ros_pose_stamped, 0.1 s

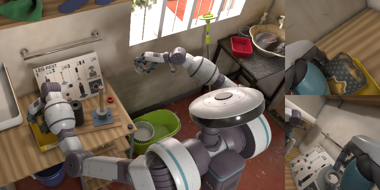R 730 -117 1145, 34 43 -84, 53 65 55, 18, tips 24 31 134, 26 83 135, 8 56 79. L 814 500 941, 2 -13 -99, -8 -99 13, 68, tips 30 -11 153, 29 -99 154, 5 -100 154. Base. Camera -284 594 2348, 52 -39 -76, -52 -85 8
right_pose: {position: {x: 0.7305, y: -0.1167, z: 1.1452}, orientation: {x: 0.323, y: 0.902, z: 0.270, w: 0.094}}
right_gripper: {position: 0.0180}
right_thumb: {thumb_x: 0.0241, thumb_y: 0.0313, thumb_z: 0.1337}
right_index: {index_x: 0.0259, index_y: 0.0833, index_z: 0.1351}
right_middle: {middle_x: 0.0084, middle_y: 0.0560, middle_z: 0.0793}
left_pose: {position: {x: 0.8144, y: 0.5003, z: 0.9414}, orientation: {x: 0.997, y: -0.038, z: 0.012, w: 0.065}}
left_gripper: {position: 0.0678}
left_thumb: {thumb_x: 0.0304, thumb_y: -0.0112, thumb_z: 0.1534}
left_index: {index_x: 0.0293, index_y: -0.0990, index_z: 0.1543}
left_middle: {middle_x: 0.0046, middle_y: -0.1000, middle_z: 0.1544}
base: {forward: 0.0000, left: 0.0000, turn_left: 0.000}

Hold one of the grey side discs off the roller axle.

right_pose: {position: {x: 0.7299, y: -0.1169, z: 1.1458}, orientation: {x: 0.322, y: 0.902, z: 0.271, w: 0.094}}
right_gripper: {position: 0.0029}
right_thumb: {thumb_x: 0.0246, thumb_y: 0.0338, thumb_z: 0.1322}
right_index: {index_x: 0.0267, index_y: 0.0782, index_z: 0.1332}
right_middle: {middle_x: 0.0084, middle_y: 0.0554, middle_z: 0.0787}
left_pose: {position: {x: 0.8148, y: 0.5027, z: 0.9244}, orientation: {x: 0.998, y: -0.033, z: -0.001, w: 0.057}}
left_gripper: {position: 0.0532}
left_thumb: {thumb_x: 0.0294, thumb_y: -0.0491, thumb_z: 0.1465}
left_index: {index_x: 0.0289, index_y: -0.0733, index_z: 0.1496}
left_middle: {middle_x: 0.0060, middle_y: -0.0874, middle_z: 0.1513}
base: {forward: 0.0000, left: -0.0001, turn_left: 0.000}
